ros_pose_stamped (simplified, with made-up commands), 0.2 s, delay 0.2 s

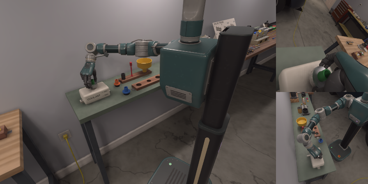R 616 81 920, 0 1 -100, -39 92 1, 56, tips 15 10 125, 23 82 126, 6 80 125, -10 40 66, -21 39 60. Base. Camera -144 574 1389, 53 -66 -54, -80 -59 -6
pose: {position: {x: 0.6158, y: 0.0813, z: 0.9203}, orientation: {x: -0.202, y: 0.979, z: 0.006, w: 0.003}}
gripper: {position: 0.0556}
thumb: {thumb_x: 0.0154, thumb_y: 0.0104, thumb_z: 0.1247}
index: {index_x: 0.0234, index_y: 0.0817, index_z: 0.1257}
middle: {middle_x: 0.0058, middle_y: 0.0803, middle_z: 0.1255}
ring: {ring_x: -0.0097, ring_y: 0.0402, ring_z: 0.0660}
little: {little_x: -0.0214, little_y: 0.0387, little_z: 0.0597}
base: {forward: 0.0000, left: 0.0000, turn_left: 0.000}

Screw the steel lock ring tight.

pose: {position: {x: 0.6161, y: 0.0807, z: 0.9199}, orientation: {x: -0.090, y: 0.996, z: 0.003, w: 0.002}}
gripper: {position: 0.0546}
thumb: {thumb_x: 0.0154, thumb_y: 0.0084, thumb_z: 0.1247}
index: {index_x: 0.0234, index_y: 0.0772, index_z: 0.1257}
middle: {middle_x: 0.0068, middle_y: 0.0795, middle_z: 0.1256}
ring: {ring_x: -0.0105, ring_y: 0.0406, ring_z: 0.0654}
little: {little_x: -0.0208, little_y: 0.0389, little_z: 0.0595}
base: {forward: -0.0001, left: 0.0000, turn_left: 0.000}
